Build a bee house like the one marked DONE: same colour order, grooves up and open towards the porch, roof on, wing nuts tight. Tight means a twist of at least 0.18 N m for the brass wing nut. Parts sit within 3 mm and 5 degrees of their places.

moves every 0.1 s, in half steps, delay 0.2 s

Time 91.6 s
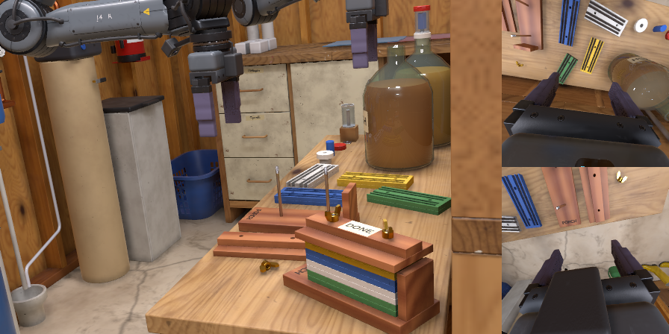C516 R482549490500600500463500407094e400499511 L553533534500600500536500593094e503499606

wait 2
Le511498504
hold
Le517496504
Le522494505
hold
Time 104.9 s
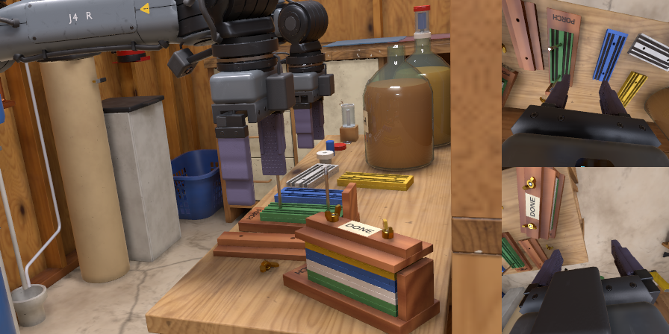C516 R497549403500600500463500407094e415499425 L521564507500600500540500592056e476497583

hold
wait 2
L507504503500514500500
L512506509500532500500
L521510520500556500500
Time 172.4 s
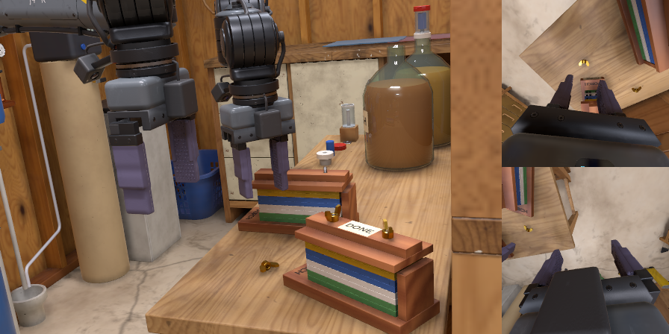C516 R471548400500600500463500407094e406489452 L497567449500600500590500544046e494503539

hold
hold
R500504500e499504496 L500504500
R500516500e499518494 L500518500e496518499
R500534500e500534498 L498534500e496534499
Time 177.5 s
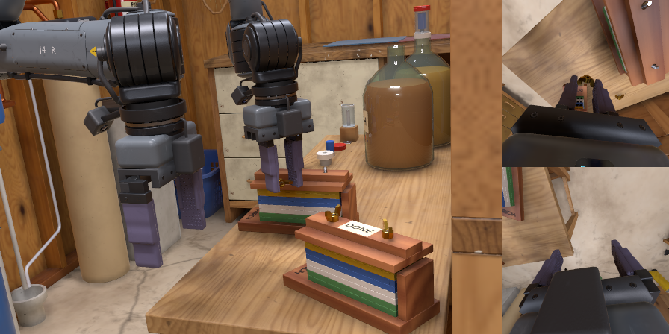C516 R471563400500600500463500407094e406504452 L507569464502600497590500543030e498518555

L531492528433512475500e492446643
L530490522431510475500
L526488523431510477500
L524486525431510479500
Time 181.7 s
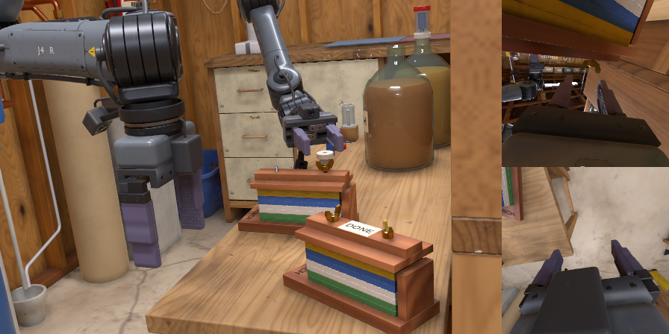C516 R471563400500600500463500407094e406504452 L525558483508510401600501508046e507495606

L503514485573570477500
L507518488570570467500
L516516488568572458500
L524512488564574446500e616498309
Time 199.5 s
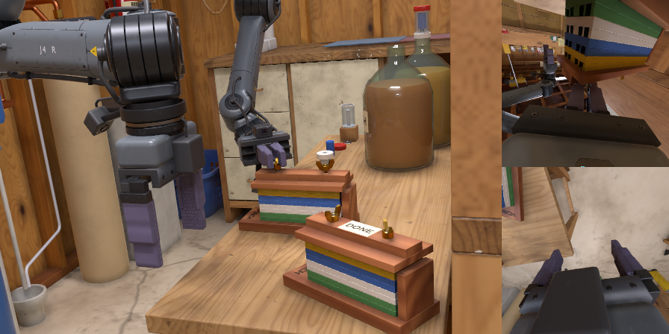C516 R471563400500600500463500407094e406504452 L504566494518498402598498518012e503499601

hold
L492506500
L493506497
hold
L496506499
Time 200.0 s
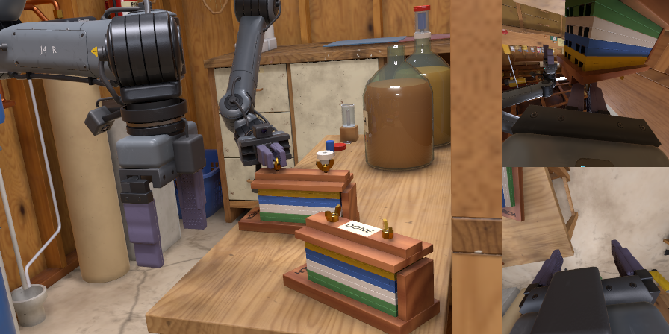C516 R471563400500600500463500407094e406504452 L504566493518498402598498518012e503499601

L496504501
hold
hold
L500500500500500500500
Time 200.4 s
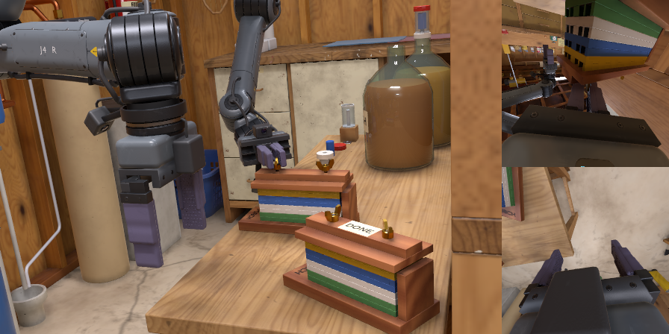C516 R471563400500600500463500407094e406504452 L504566493518498402598498518012e503499601

hold
hold
hold
L498500500500500500534
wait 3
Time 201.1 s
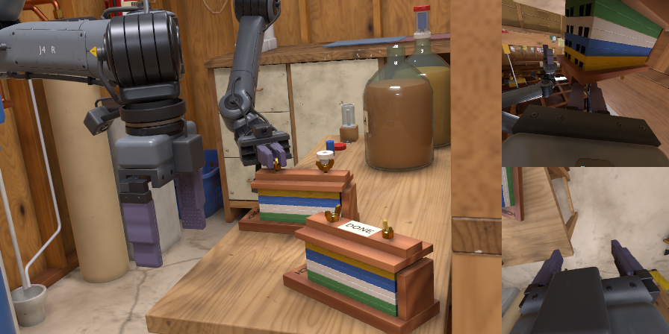C516 R471563400500600500463500407094e406504452 L504566493518498402598498518012e503499601

L500500500
hold
hold
hold
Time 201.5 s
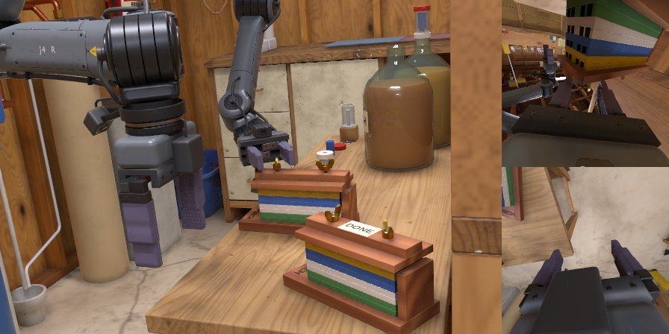C516 R471563400500600500463500407094e406504452 L504566494518498402598498518046e503499601

R502488516498496499500
R504480534493492496460
R504486563486486491460
R510494590481480488460 L500498500502500500500
R512498606480476484500e435434511 L499490502513500501500
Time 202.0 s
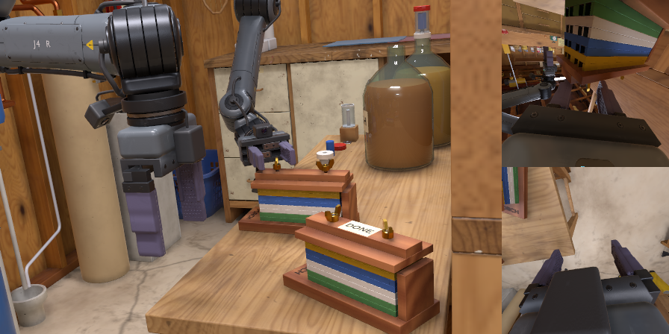C516 R471561403501600497466498406094e402501452 L504566493518498402598498518046e503499601

R512496606479472482460e453438536 L497480497526500506497
R521496616479472480460e461446527 L502470501547498510500
R518496615481472480460e465466473 L501468504565500514500
R514496606483472481462e477496436 L498484500573500514500
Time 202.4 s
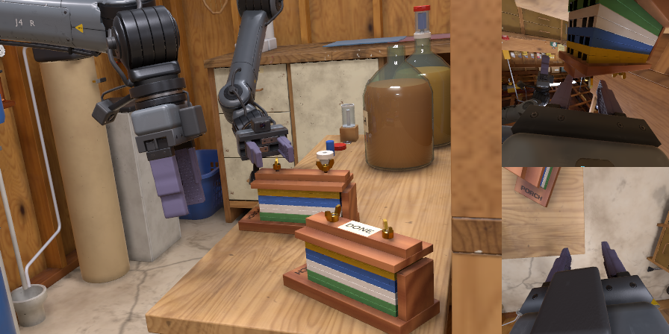C516 R473560424514598483482486403053e388488457 L504564493518508402598498518046e506495605

R511498600483472481500e491504451 L498504500575500514500
R510498598483472481500e495496487 L497514507573498516500
R513498600485472481500e499496504 L497514513573498516500
R512498588488476484500e509514494 L496510511562500512500
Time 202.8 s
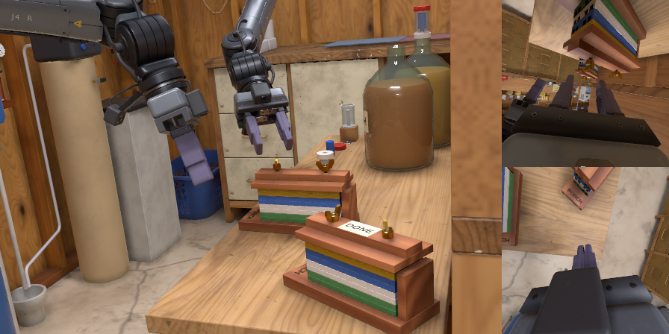C516 R477559446530592475498475403002e383484449 L504560493516552416598498518043e514485613

R510498561493482487500e511520487 L499508506545498508500
R507500548495486489500e507510494 L501506506537496508500
R504500544496488491500e505504505 L499504504533496509500e470536470
R506498546494488493500 L499502502532498507500e419548467
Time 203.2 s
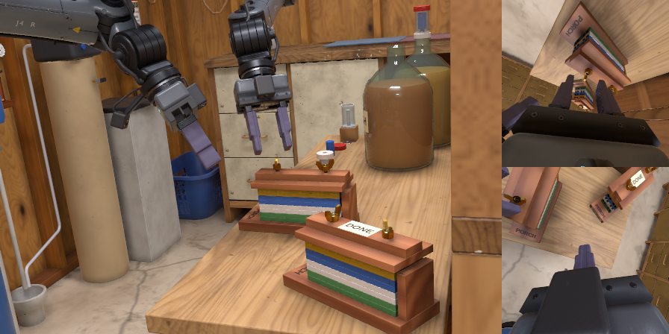C516 R479559467548584473513463408000e385486449 L503563496509588454598499519043e516491606

R506506554494484491500 L497506505535488508500
R508524578493476485500 L502506510540466511500
R511544594489472480500 L497506513542444515500
R520568596491472479500 L496502507528422514500
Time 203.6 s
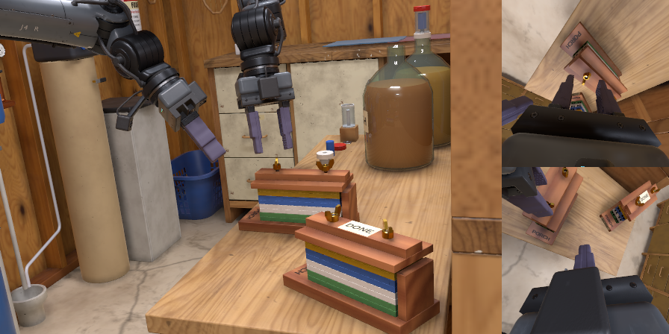C516 R481558477554580474518459411000e386487451 L503563496506596474598499521043e500501598

R533588583494474483500 L501500498512404509500
R546592549496482491500 L503502495505398503500
R549582515499492496500 L499502494500398500500
R541560499 L501500496500398500500
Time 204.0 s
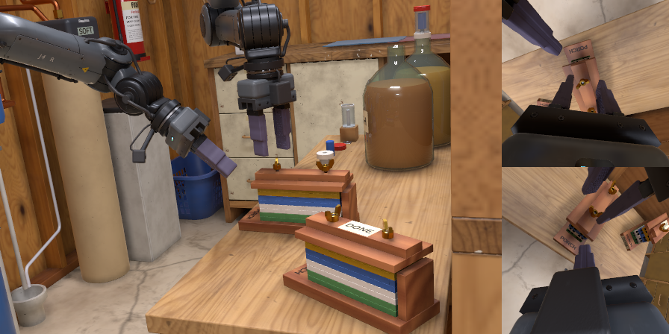C516 R484571496570569482529449419000e396495456 L503564498501600499577500564043e483508586

R526536496 L501500496500398500500
R511516495 L499502494498398500500
L501500494498398500500
L501500496500398500500
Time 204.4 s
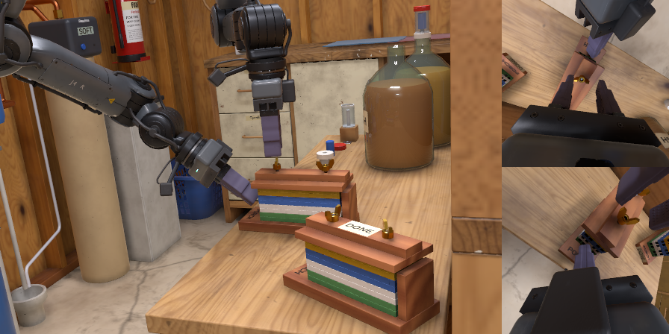C516 R494587500573566485532447421000e406501460 L503564497500600501499499600043e489509586

L499500496500400500500
L501500496500404498500
L501500494500412498500
L501500496500436500500
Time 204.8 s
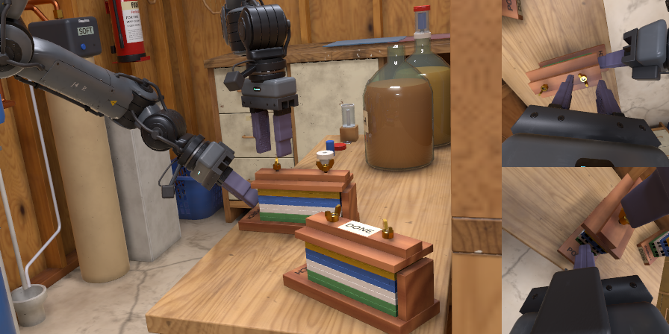C516 R494587500573567485532447421000e406501460 L503564496500600500429500570043e495509585

R500500500 L500500498500462500500
L498500500500482500500
hold
hold
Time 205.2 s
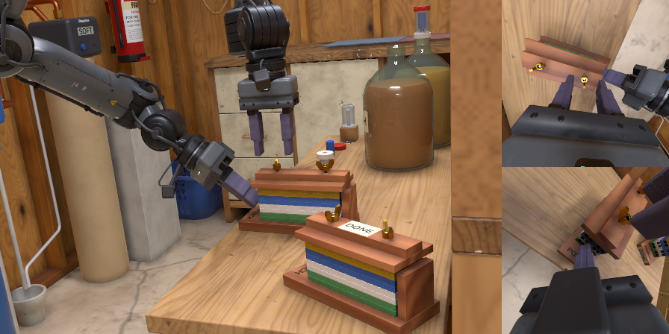C516 R494587500573567485532447421000e406501460 L503564495500600500404501527043e500509584

L502502500
R500506502 L504508499500506500500
R501514504 L504516501500508500500
R500516502 L502518501500506500500
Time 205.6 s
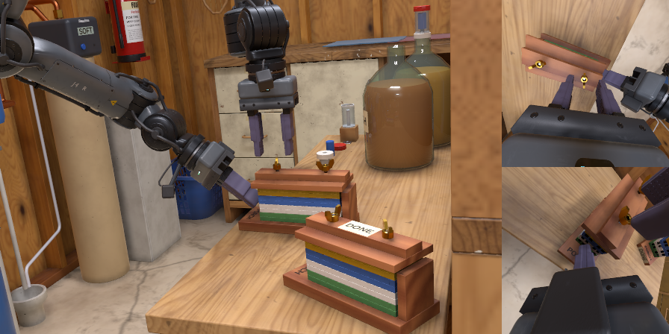C516 R494587500573567485532447421000e406501460 L504564495500600500403501525043e500509584

R500514500 L500514500500502500460
R500512500 L500510500498500500460
R500510500 L500508500498500500460
R500510500
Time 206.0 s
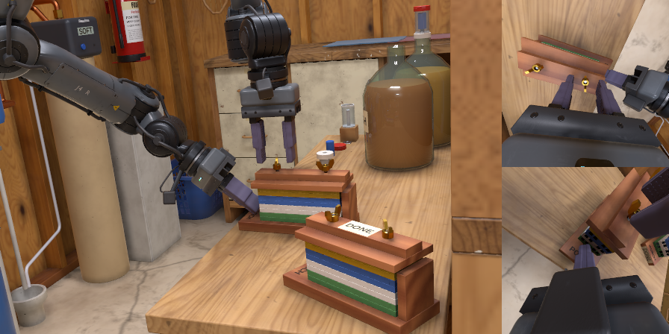C516 R494590500573567485532447421000e408502461 L504567495500600500404500529043e498510584

L502500500500500500470
hold
hold
hold
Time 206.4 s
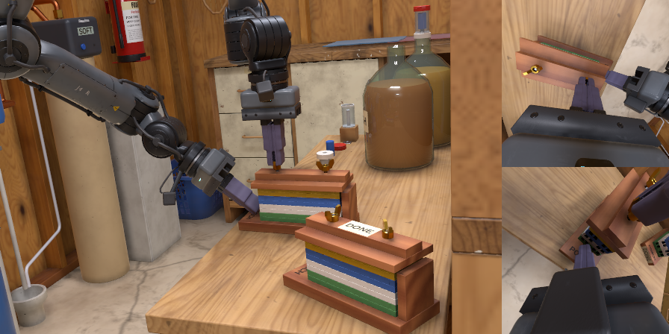C516 R494590500573566485532447421000e408502461 L504568495500600499404500529004e496510584

hold
L500500500500550500500
L500500500500598500500
L500500500500614500500
L502500500500616500500
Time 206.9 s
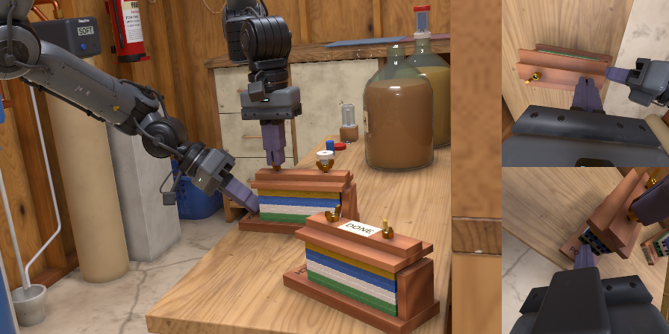C516 R494590500573566485531447421000e408502461 L504568495500600499410500543003e495510584

L502500500500616500500
L502500500500614500500
L502500500500614500500
L502500500500616500500
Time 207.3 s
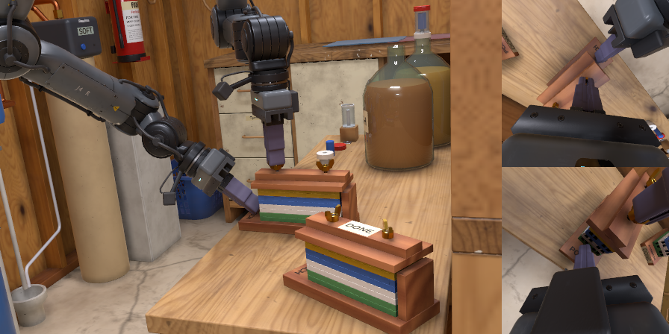C516 R494590500573566485531447421000e408502461 L504568495499600500487500599003e489509584

L502500500500616500500
L501500498500614500500
L501500498500614500500e473504482
L501500498500616500500
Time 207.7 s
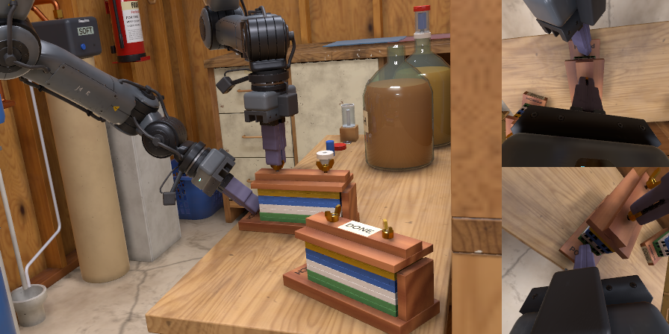C516 R494590500573566484531447421000e408502461 L504569495499600500569500573003e483509583

L501500498498616500500
L501500498498616500500
L501500498500616500500
L500500498500614500500
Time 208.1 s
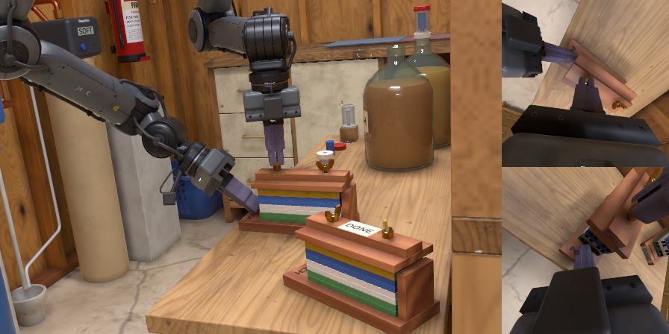C516 R494590500573566484531447421000e408502461 L504569495499600501600501492003e477510579

L500500498498614500500
L500500498498614500500
L500500498500616500500e476504467
R500510500500498502500 L500500498500616500500
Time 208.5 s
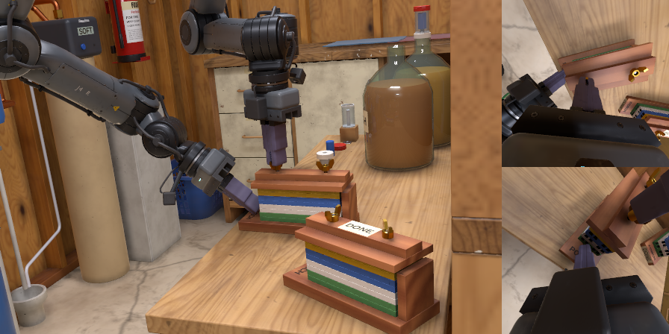C516 R494590500573566484531447421000e408502461 L504569495500600501558501418003e473511574

L500500498500616500500
L498500499500616500500e491500488
L498500500500614500500e500498500
L498500500500616502500e501498504
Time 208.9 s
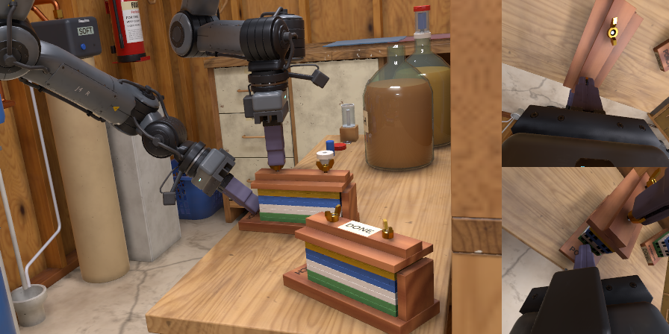C516 R494590500573566485532447422000e408502461 L504569495501600501472501404003e469511567

L500500500500616502500e499498504
L500500500500616500500e495500497
L500500500500614500500e487500487
L500500500500608500539e490498492
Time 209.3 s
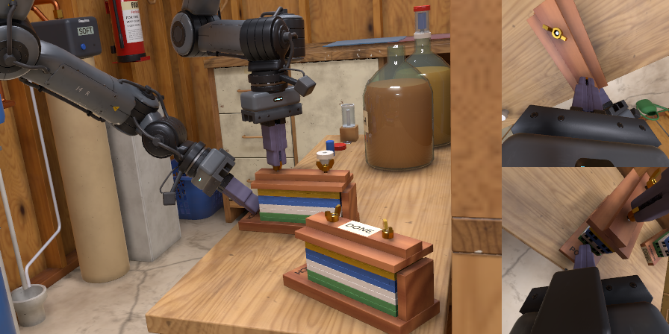C516 R494590500573566485532447422000e408502461 L504569495501600500408500460003e469511568

L500500500500568500500e498498500
hold
hold
hold
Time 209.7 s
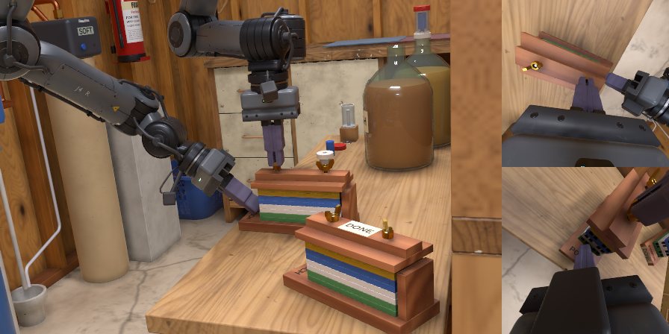C516 R494590500573566485532447422000e408502461 L504569495500600499403500522007e468511567

hold
hold
hold
L500500502500492500500
L500500502500450500500
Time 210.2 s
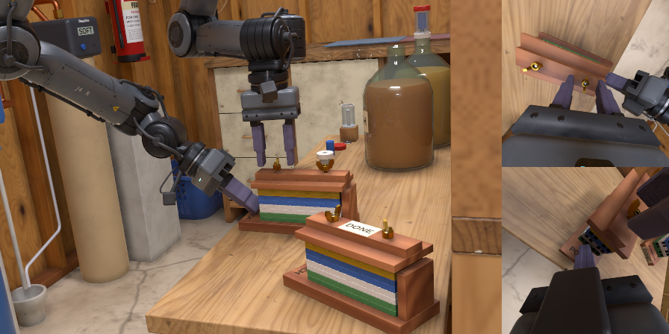C516 R494590500573566485532447422000e408502461 L504569495500600499402500522042e468511567

L500500500500406500500
L502500501500388500500
L500500502500384500500
L500500500500384500500
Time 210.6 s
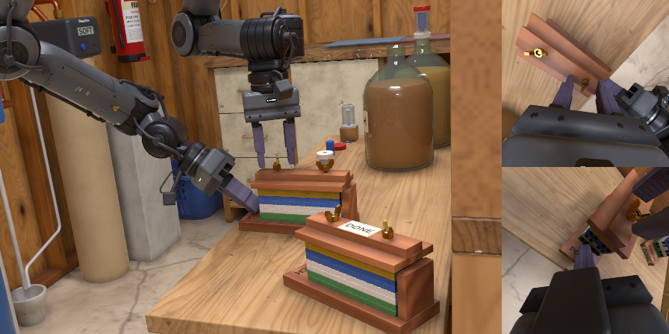C516 R494590500573566485532447422000e408502461 L504569495500600500400500495042e470511570

L500498500500384500500
L500498500500384500500
L500500502500384500500
L502502501500382500500
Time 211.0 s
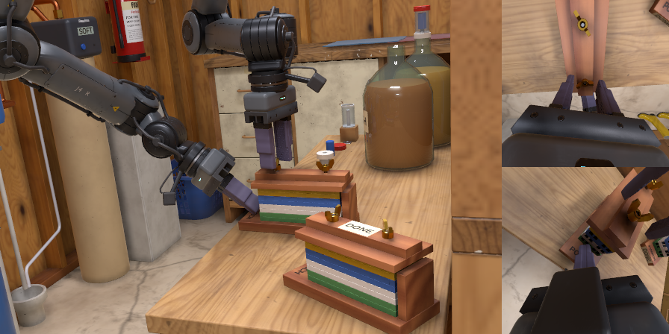C516 R494590500573566485532447422000e408502461 L504569495500600500450500413042e475511576

L502500500500384498500
L500500500500384498500
L500500502500384500500
L498500500500384500500
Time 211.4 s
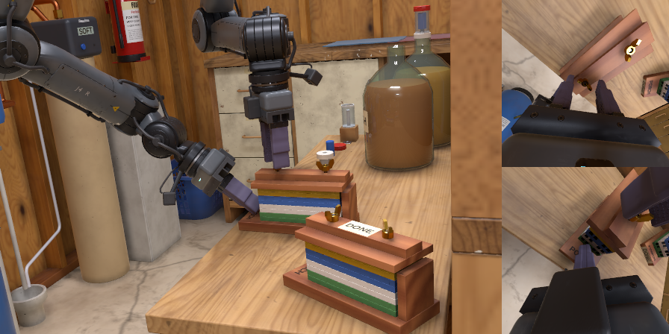C516 R494590500573566485532447422000e408502461 L504569495500600500527500404042e480510580

L500500500500384500500
L502500501500384500500
L500500500500384500500
L500500500500384500500
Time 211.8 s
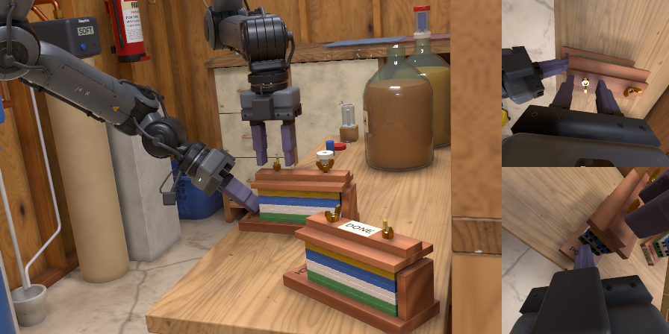C516 R494590500573566485532447422000e408502461 L504569495500600501596500471042e486510583

L500500500500384500500
L500500500500384500500
L500500502500384500500
L500500500500384500500
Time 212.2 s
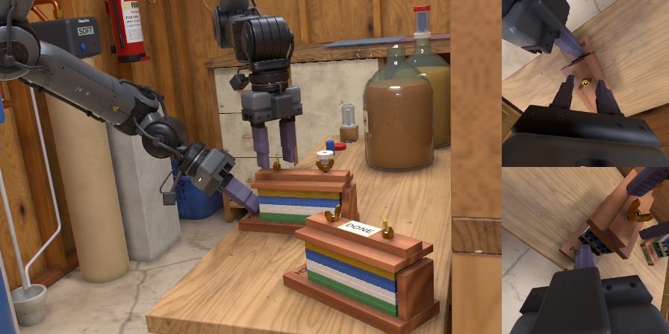C516 R494590500573566485532447422000e408502461 L504569495499600500582500557042e491510584

L500500500500384500500
L500500500500384500500
L500500502500384500500
L500500502500384500500
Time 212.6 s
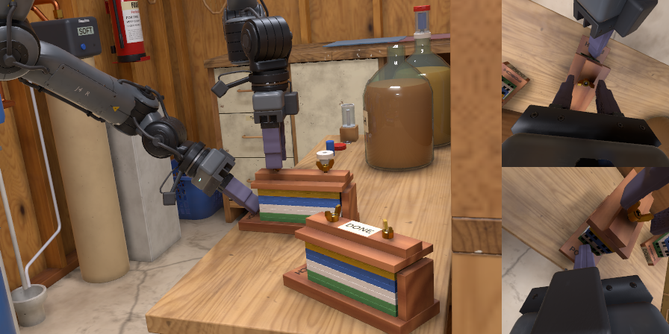C516 R494590500573566485532447422000e408502461 L504569495499600500507500600042e496510584

L500500500500384500474
L500500500500384500500
L502500500500392500460
L502500500500434500463
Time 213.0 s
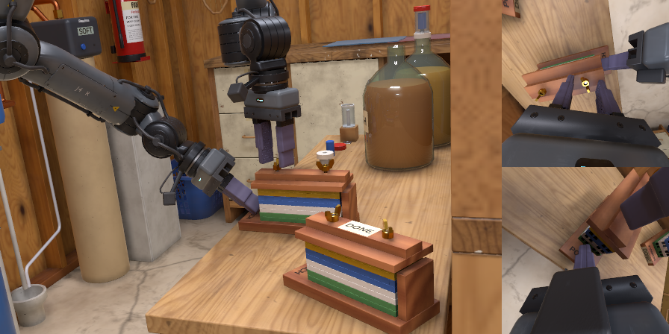C516 R494590500573566485532447422000e408502461 L504569495500600499427500568042e502511582

L500500500500478500500
hold
hold
hold
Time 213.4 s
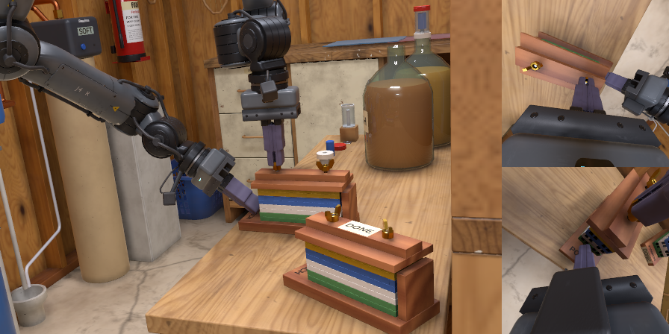C516 R494590500573566485532447422000e408502461 L504569495500600499402500522004e506511580

L500500500500550500500
L500500500500598500500e483498508
L500500500500614500500
L500500500500616500500
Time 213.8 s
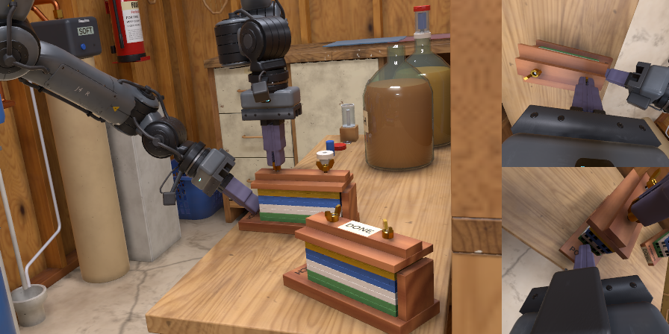C516 R494590500573566485532447422000e408502461 L504569495500600499412500547003e505511580

L502500500500616498500
L502500500500614500500
L502500500500616500500
L502500500500616498500
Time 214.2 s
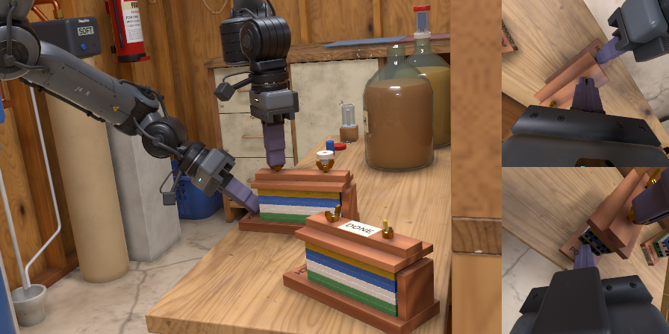C516 R494590500573566485532447422000e408502461 L504569495499600500480500598003e500510583

L502500500500614500500
L501500498500614500500
L501500498498616500500
L501500498498616500500
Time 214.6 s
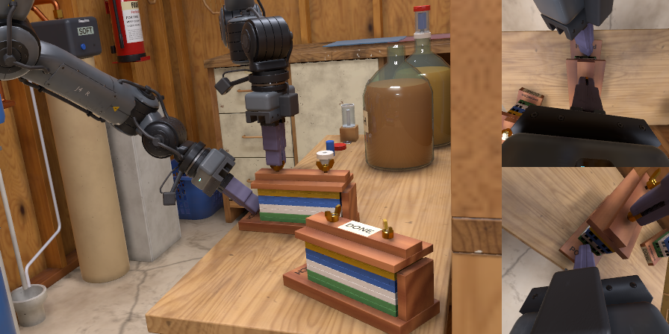C516 R494590500573566485532447422000e408502461 L504569495499600501563500578003e494510584

L501500498500616500500
L501500498500614500500
L500500498498614500500
L500500498498616500500
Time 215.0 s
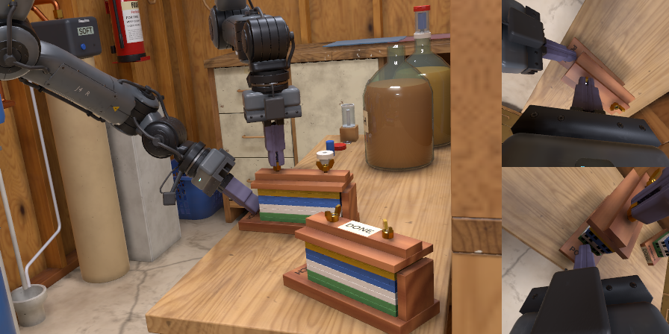C516 R494590500573566485532447422000e408502461 L504569495499600501599500510003e488510584

L500500498500616500500
L500500498500614500500
L500500498500614500500
L500500498500616500500
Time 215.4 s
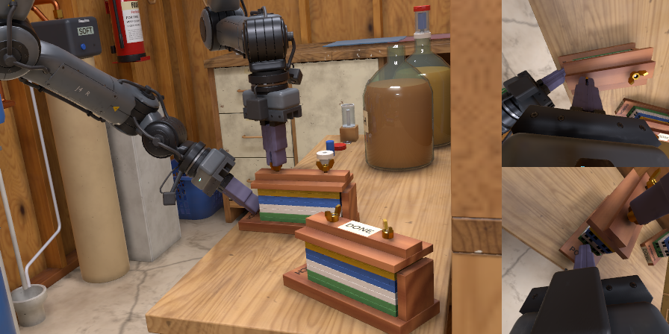C516 R494590500573566485532447422000e408502461 L504569495500600501563500422003e483510582

L500500498500616500500
L500500498500614500500
L500500498500616502500
L500500500500616502500
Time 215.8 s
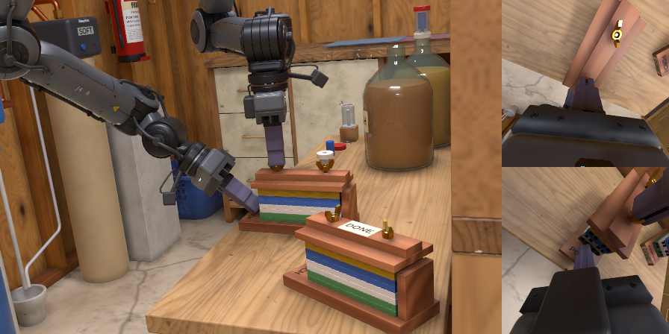C516 R494590500573566485532447422000e408502461 L504569495501600500490501400003e478510579

L500500500500614500500
L500500500500614500500
L500500500500616500500
L500500500500608500539
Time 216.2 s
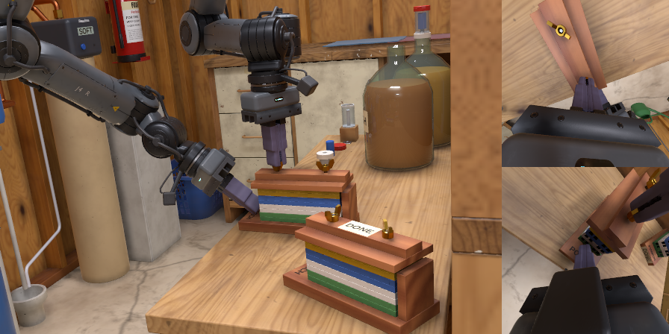C516 R494590500573566485532447422000e408502461 L504569495501600499411500454003e473511573

L500500500500566500500
L500500500500522500500
hold
hold
